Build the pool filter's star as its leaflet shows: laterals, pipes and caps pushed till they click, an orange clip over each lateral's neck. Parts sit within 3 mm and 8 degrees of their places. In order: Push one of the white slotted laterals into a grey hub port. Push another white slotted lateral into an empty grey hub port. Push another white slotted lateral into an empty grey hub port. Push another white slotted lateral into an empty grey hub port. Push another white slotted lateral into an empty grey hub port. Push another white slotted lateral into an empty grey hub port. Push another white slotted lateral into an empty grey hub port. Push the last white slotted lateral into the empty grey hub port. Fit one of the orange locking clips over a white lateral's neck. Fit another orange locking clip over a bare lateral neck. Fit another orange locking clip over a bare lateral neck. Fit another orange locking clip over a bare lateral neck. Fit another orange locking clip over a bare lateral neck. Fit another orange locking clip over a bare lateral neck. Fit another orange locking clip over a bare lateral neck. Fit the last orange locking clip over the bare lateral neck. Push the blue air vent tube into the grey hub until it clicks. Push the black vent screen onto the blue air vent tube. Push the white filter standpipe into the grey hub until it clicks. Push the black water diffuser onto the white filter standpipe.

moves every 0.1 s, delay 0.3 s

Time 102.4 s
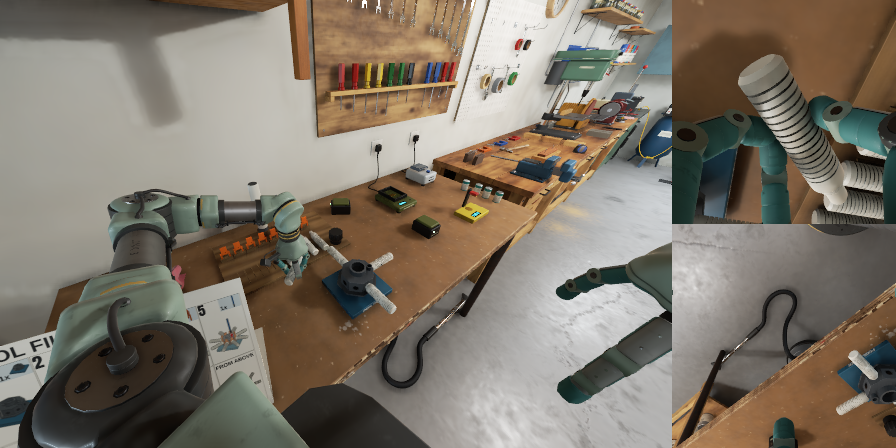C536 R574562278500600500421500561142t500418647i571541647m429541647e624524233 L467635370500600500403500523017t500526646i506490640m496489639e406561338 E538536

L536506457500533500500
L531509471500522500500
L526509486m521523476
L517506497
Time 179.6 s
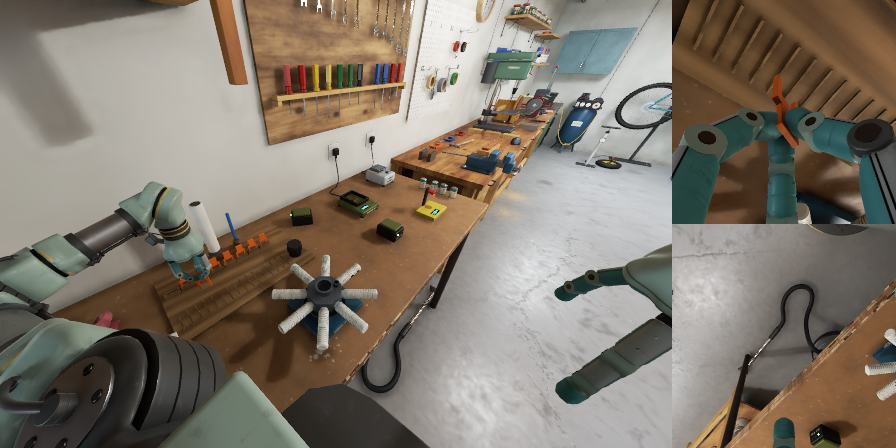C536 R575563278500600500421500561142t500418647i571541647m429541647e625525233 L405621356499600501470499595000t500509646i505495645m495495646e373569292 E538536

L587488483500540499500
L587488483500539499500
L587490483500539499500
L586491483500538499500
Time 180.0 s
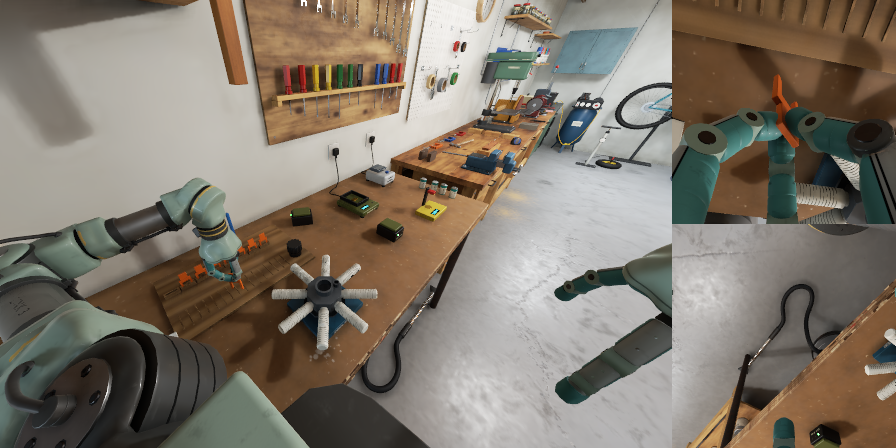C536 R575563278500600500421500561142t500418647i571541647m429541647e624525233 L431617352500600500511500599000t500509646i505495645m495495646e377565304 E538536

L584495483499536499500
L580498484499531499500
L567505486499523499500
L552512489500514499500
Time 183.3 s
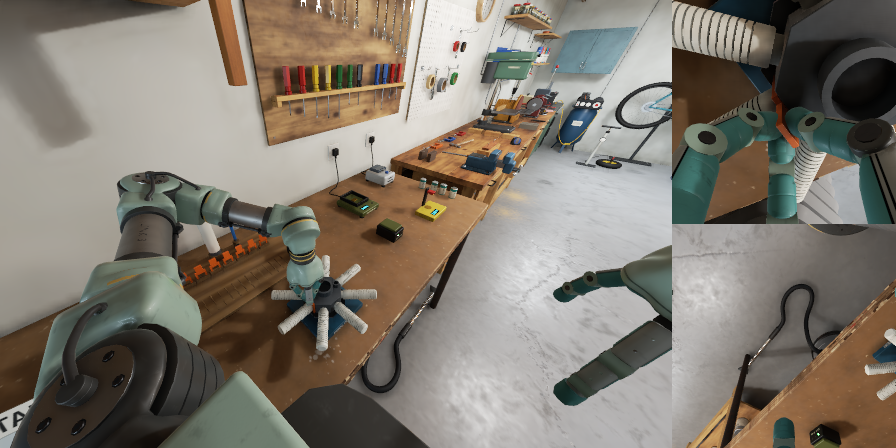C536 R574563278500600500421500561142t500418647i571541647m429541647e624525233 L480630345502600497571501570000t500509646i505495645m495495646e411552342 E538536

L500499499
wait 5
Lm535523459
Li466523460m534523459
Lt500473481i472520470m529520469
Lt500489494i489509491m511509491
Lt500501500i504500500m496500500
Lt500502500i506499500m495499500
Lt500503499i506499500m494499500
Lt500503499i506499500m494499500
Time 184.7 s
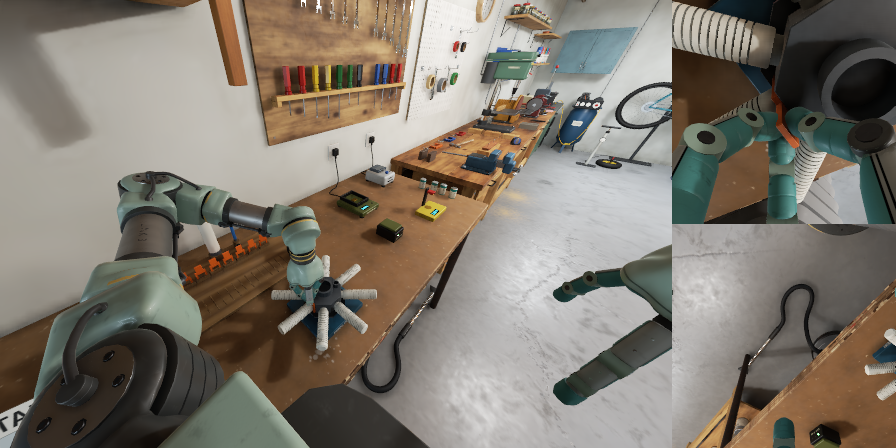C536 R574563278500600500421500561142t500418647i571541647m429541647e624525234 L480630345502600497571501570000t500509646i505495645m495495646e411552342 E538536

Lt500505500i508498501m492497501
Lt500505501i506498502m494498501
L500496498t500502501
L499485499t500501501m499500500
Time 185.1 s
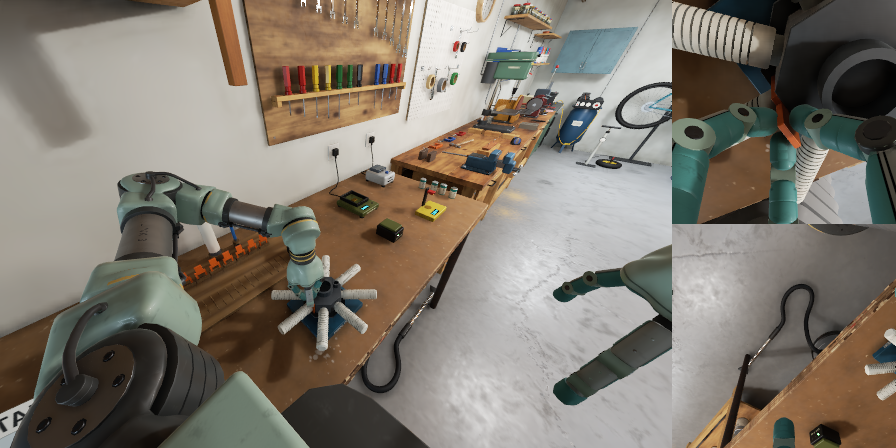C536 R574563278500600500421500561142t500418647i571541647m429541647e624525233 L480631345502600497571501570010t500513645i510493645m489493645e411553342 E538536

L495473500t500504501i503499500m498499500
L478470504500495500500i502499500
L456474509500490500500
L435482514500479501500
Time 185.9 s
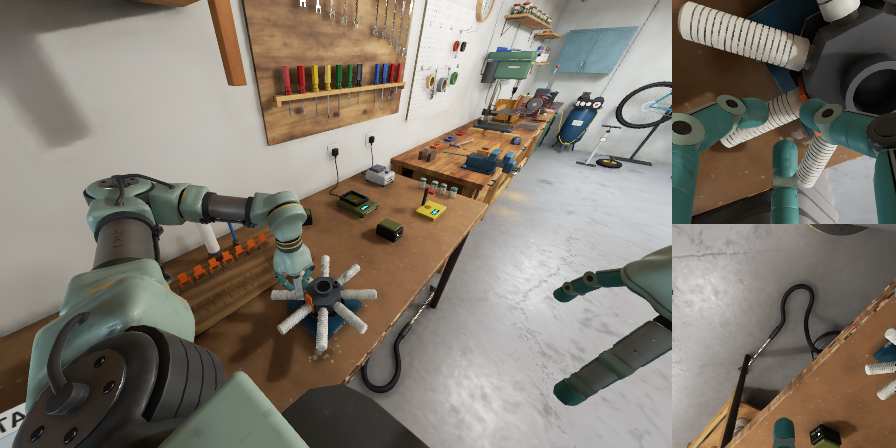C536 R574563278500600500421500561142t500418647i571541647m429541647e624525233 L470622347503600497565501576025t500520647i518490646m482490646e400552334 E538536

L412502520500457503500e467520450
L411503520501457502500e474520454
L411504520501457502500e480515461
L410505519501457502500e484511466
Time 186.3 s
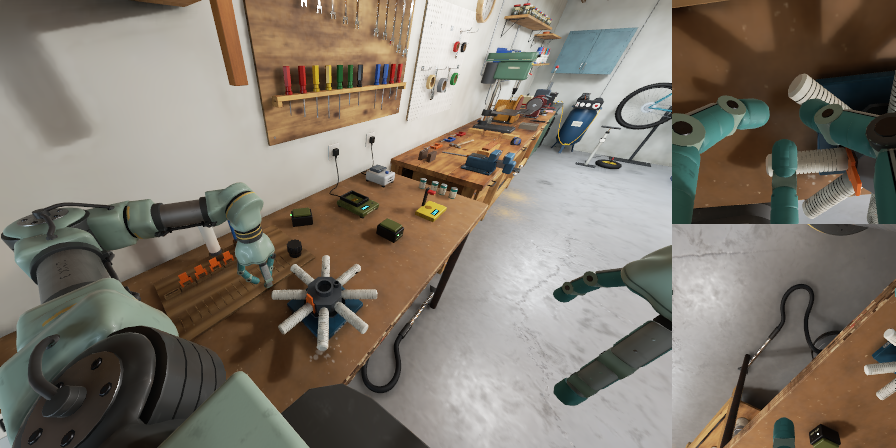C536 R574563278500600500421500561142t500418647i571541647m429541647e625525233 L445621354503600497531502595024t500520647i517490646m483490646e385559317 E538536

L411505519501457502500e489509474
L411506519501457502500e493506483
L413507520501457502500e497507491
L418509519501461502500
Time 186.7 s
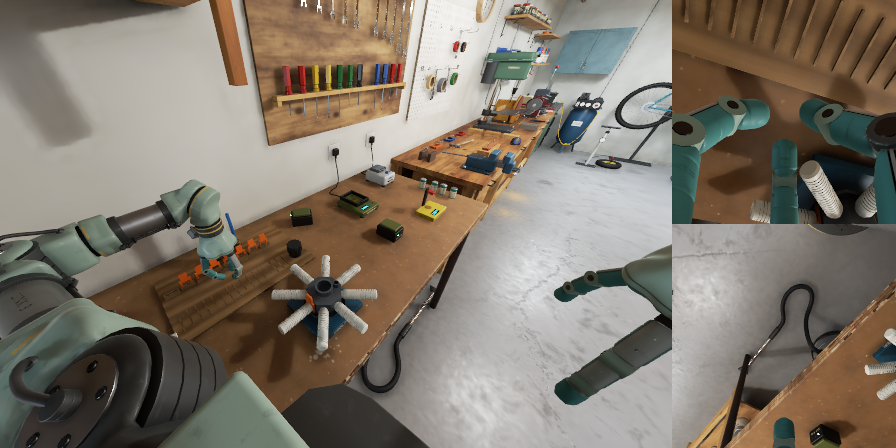C536 R575563278500600500421500561142t500418647i571541647m429541647e625525233 L418623360502600499486502599024t500520647i517490646m483490646e377564303 E538536

L425510517501466502500
L439514513501476501500
L455517509501485501500
L472514505
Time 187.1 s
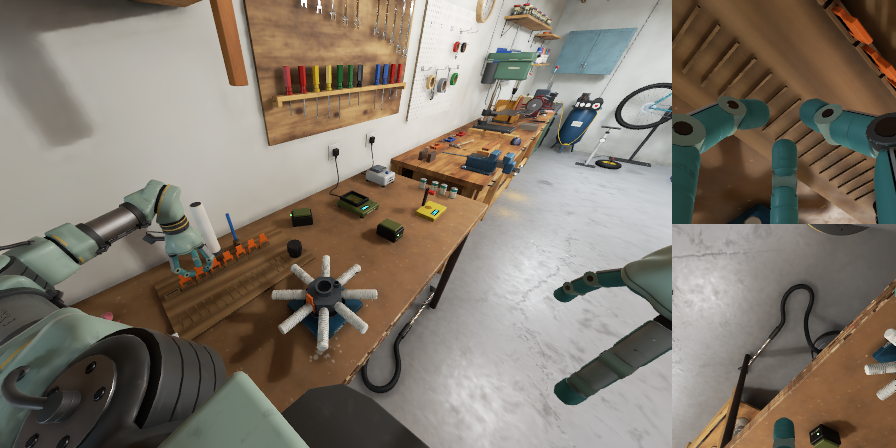C536 R575563278500600500421500561142t500418647i571541647m429541647e625525233 L392625366501600500445501583024t500520647i517490646m483490646e375567298 E538536

hold
hold
hold
hold
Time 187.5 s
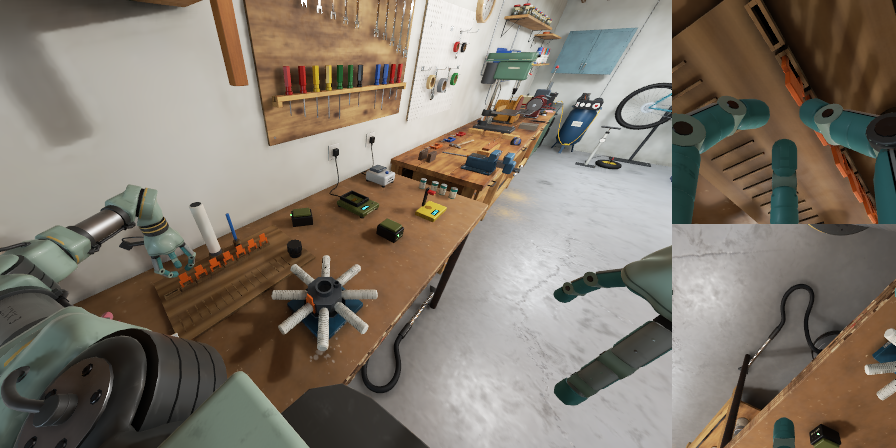C536 R575563278500600500421500561142t500418647i571541647m429541647e625525233 L376630370501600500428501570024t500520647i517490646m483490646e376567299 E538536

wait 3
L502498499
L502498500
hold
hold
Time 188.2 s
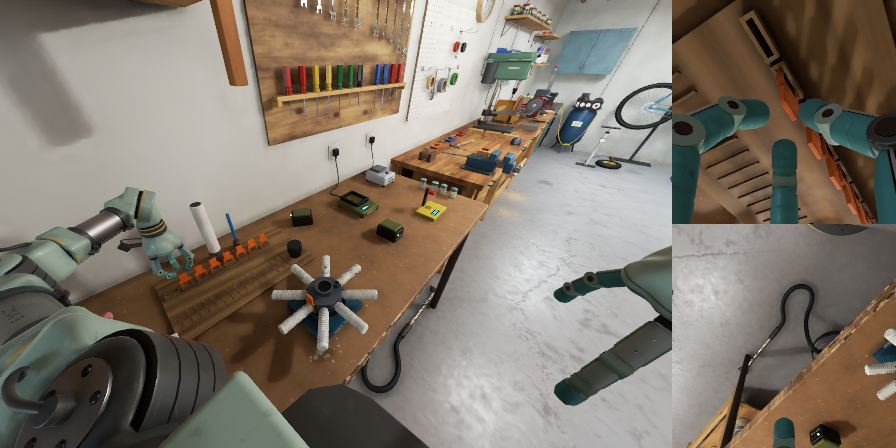C536 R575563278500600500421500561142t500418647i571541647m429541647e625525233 L374631370500600500428500569024t500520647i517490646m483490646e376567300 E538536

hold
hold
L500505498
L500511498
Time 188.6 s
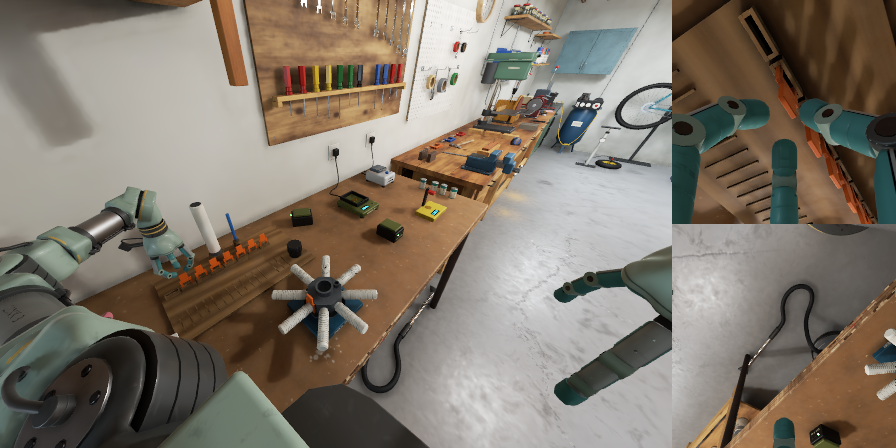C536 R575563278500600500421500561142t500418647i571541647m429541647e625525233 L374631371500600500428500569024t500520647i517490646m483490646e376567300 E538536

L500516498e502507504
L500517498e503510505
L500515498500500500500
L500512498
L500508498
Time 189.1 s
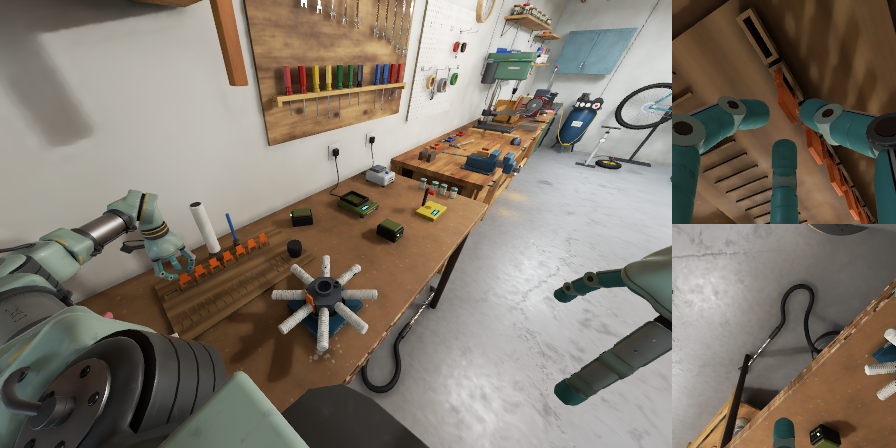C536 R575563278500600500421500561142t500418647i571541647m429541647e625525233 L374634371500600500428500569024t500520647i517490646m483490646e376568300 E538536

hold
hold
Lt500495499i497502500m503501500
Li496502500m504502500
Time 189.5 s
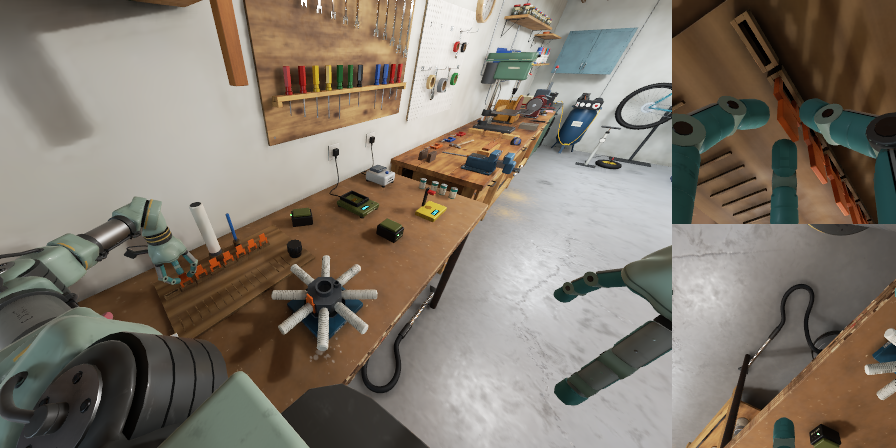C536 R575563278500600500421500561142t500418647i571541647m429541647e625525233 L374639371500600500428500569024t500520647i517490646m483490646e377570300 E538536

Lt500495500m504502500
Lt500496500i496502500m504502500
Lt500496500i496502500m504502500
Lt500495500i496502500m504502500
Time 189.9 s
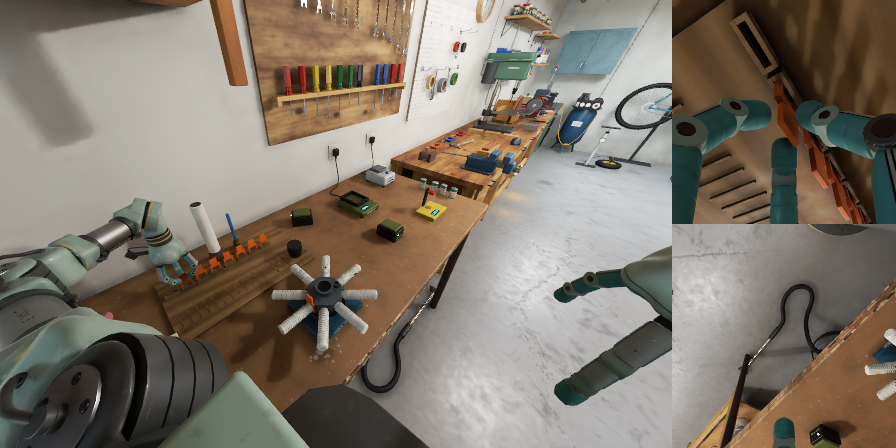C536 R575563278500600500421500561142t500418647i571541647m429541647e625525233 L374639371500600500428500569019t500517646i515491646m485491646e377571300 E538536

Lt500496500i496502500m504502500
Lt500501500i500501500m502501500
Lt500488493i484510490m516510490
Lt500475483i471518474m529518474
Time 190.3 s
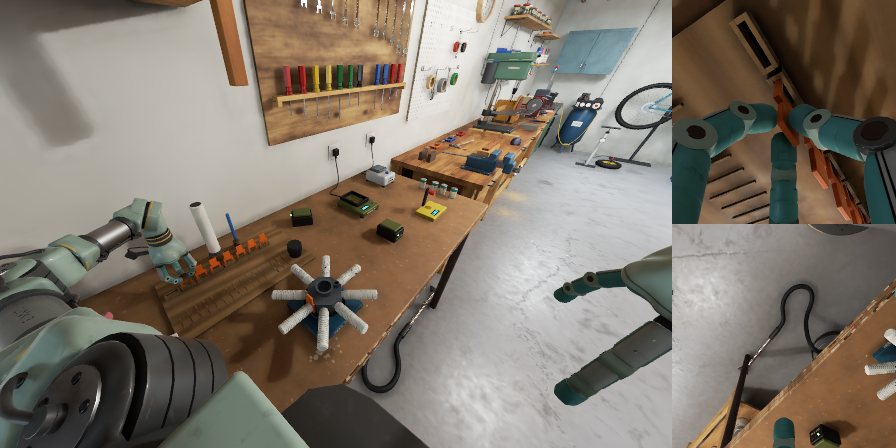C536 R575563278500600500421500561142t500418647i571541647m429541647e625525233 L374639371500600500428500569010t500512646i511493647m489493647e377571300 E538536

Lt500466474i464522462m535522462
Li468521465m532521465
Lt500469476i467521464m533521464
hold
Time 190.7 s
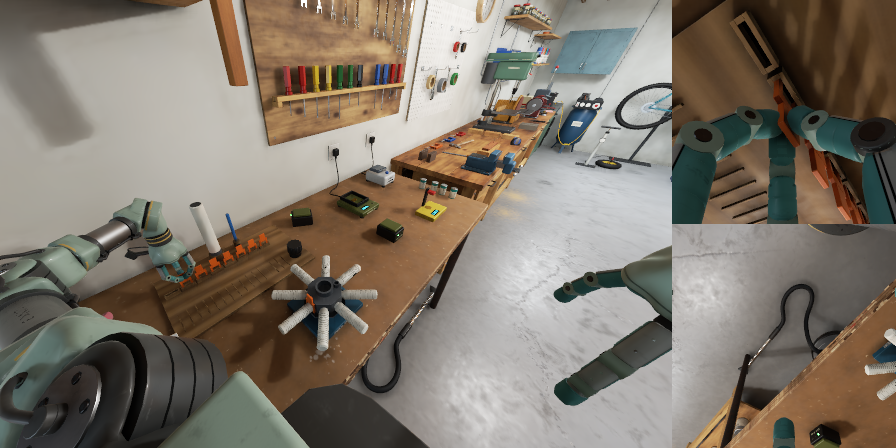C536 R575563278500600500421500561142t500418647i571541647m429541647e625525233 L374639371500600500428500569001t500511646i506495644m495495644e377571300 E538536

hold
L500483498t500470477
L503470498
L513462498
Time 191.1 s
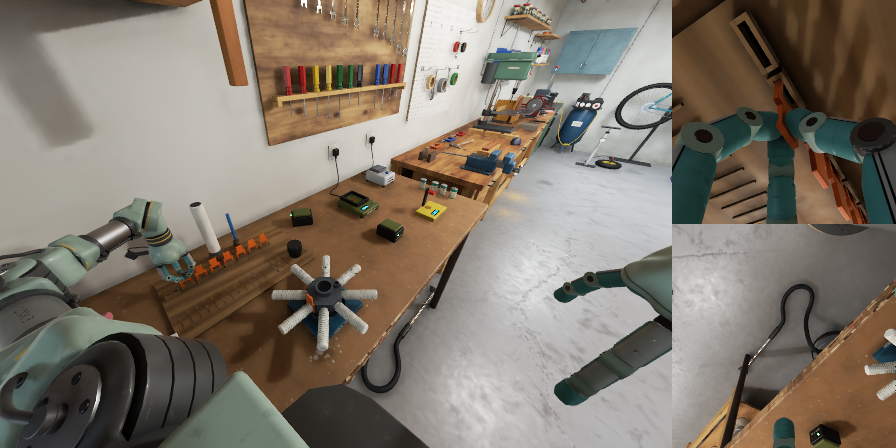C536 R575563278500600500421500561142t500418647i571541647m429541647e625525233 L374639371500600500428500569000t500509645i505495644m495495644e377571300 E538536

L528463497
L550468495e500494502
L568473494e503497508
L581477493e506499514
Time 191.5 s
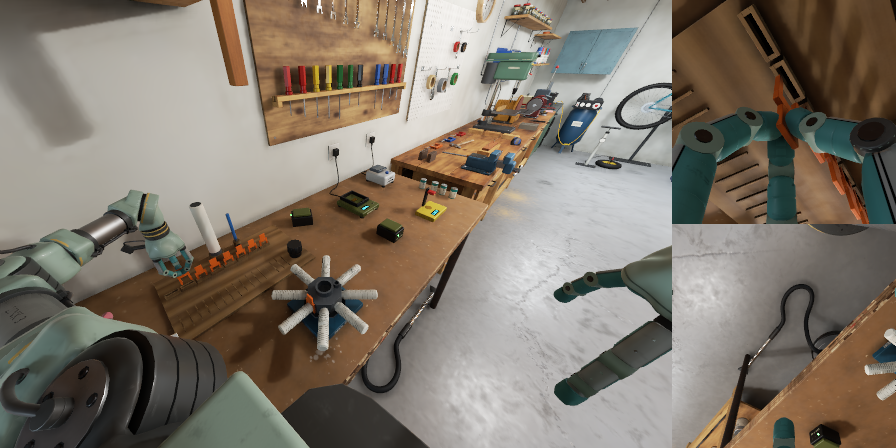C536 R575563278500600500421500561142t500418647i571541647m429541647e625525233 L376632370500600500428500569000t500509645i505495644m495495644e376568300 E538536

L587480492499499499500e509497520
L590481492e513493528
L590482491e515491531
L590483491
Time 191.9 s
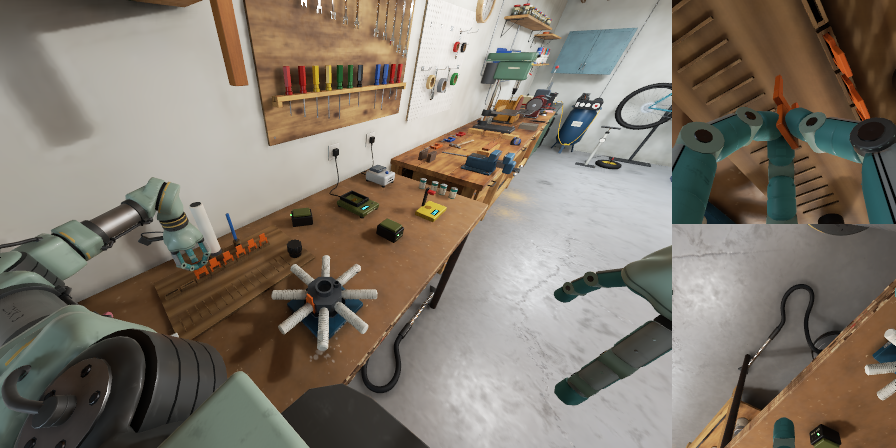C536 R575563278500600500421500561142t500418647i571541647m429541647e625525233 L395624370500600500428499569000t500509645i505495644m495495644e376567301 E538536

L590484491500499499500
L590485491
L590487491
L590488491500499498500
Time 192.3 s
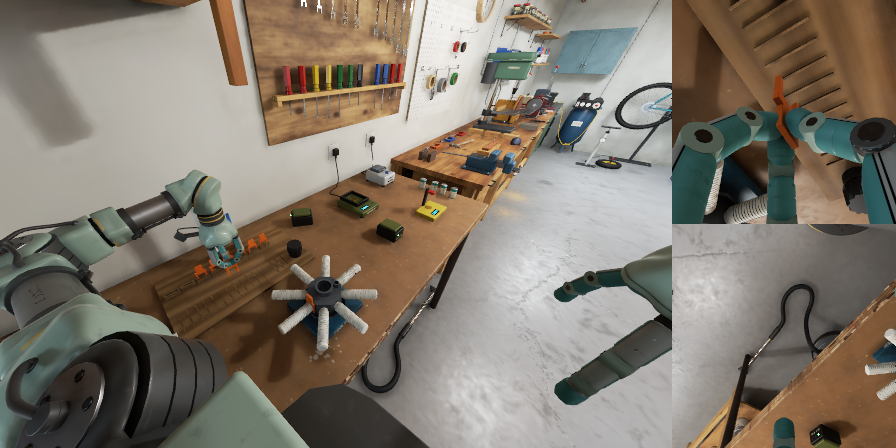C536 R575563278500600500421500561142t500418647i571541647m429541647e625525233 L422619368500600500427500569000t500509645i505495644m495495644e380564309 E538536

L590490491
L588493491e556466551
L584497492e560468548
L571504492
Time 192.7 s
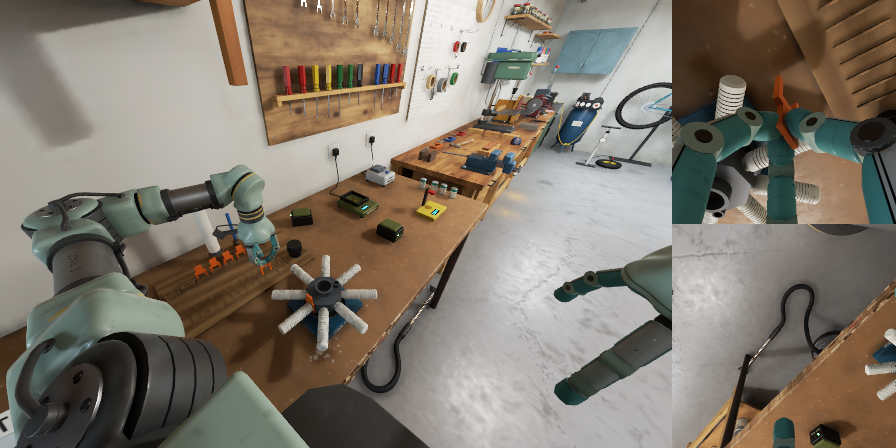C536 R575563278500600500421500561142t500418647i571541647m429541647e624525233 L449616366500600500427500568000t500509645i505495644m495495644e389556323 E538536

L555511494
L535518495
L518522497
L507518498
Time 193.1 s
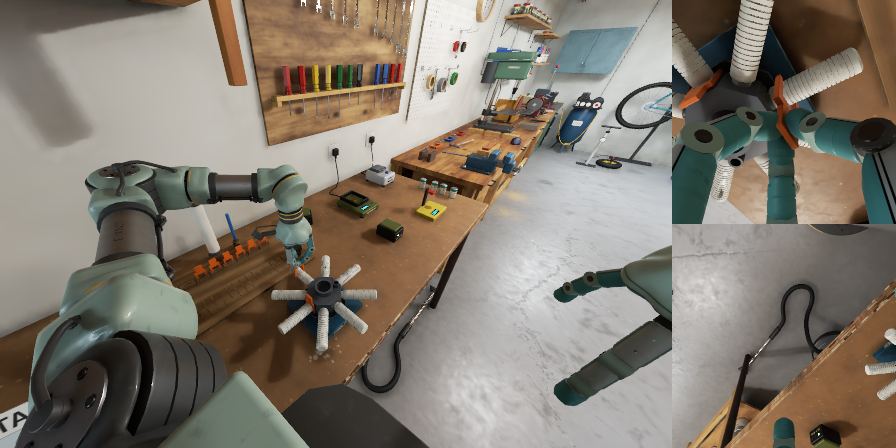C536 R574563278500600500421500561142t500418647i571541647m429541647e624525233 L473616364501600500427501568000t500509645i505495644m495495644e405547338 E538536

hold
hold
hold
hold
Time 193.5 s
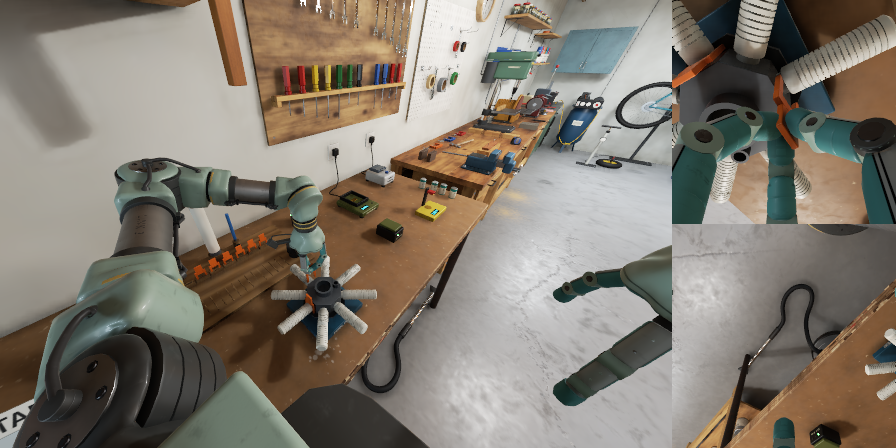C536 R574563278500600500421500561142t500418647i571541647m429541647e624525233 L480622364502600500426501568000t500509645i505495644m495495644e413547343 E538536

hold
L501500497
L501502495500501500500
L502504495
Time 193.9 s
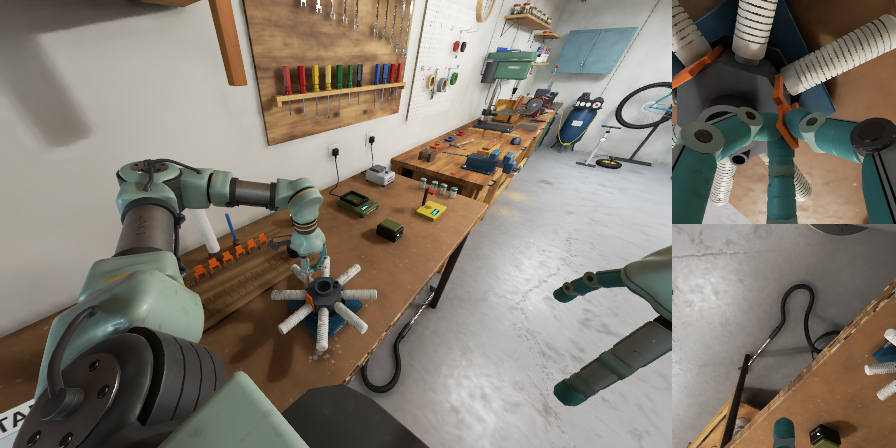C536 R574563278500600500421500561142t500418647i571541647m429541647e624525233 L480622364502600500427502568000t500509645i505495644m495495644e413547343 E538536

L501505496
L501506497
L500506498
L500507498
